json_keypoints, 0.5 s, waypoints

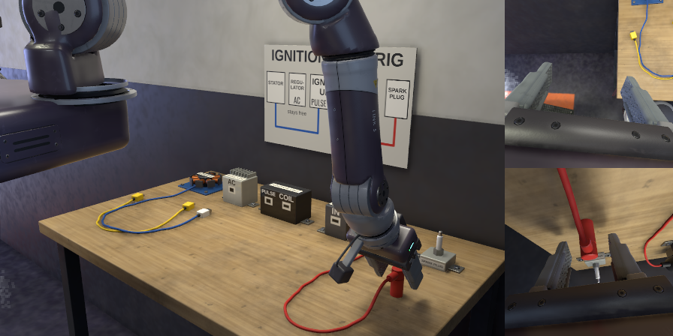R 377 -529 42, 59 -13 -79, 22 98 0, 52. L 297 347 300, 68 2 -73, -27 -92 -28, 94. Base. Camera -368 -706 437, 82 50 -28, 52 -85 -1
{"right": {"points": [306.2, -513.3, 137.2, 369.7, -563.8, 41.8, 385.2, -494.0, 42.0]}, "left": {"points": [215.6, 344.3, 388.2, 281.8, 294.0, 284.6, 312.9, 399.1, 316.1]}, "base": [0.0, 0.0, 0.000]}

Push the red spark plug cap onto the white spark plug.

{"right": {"points": [306.2, -513.0, 129.2, 375.3, -538.6, 33.9, 379.6, -519.1, 33.9]}, "left": {"points": [214.6, 344.4, 388.3, 280.9, 294.1, 284.8, 311.9, 399.1, 316.3]}, "base": [-0.3, -0.1, 0.000]}
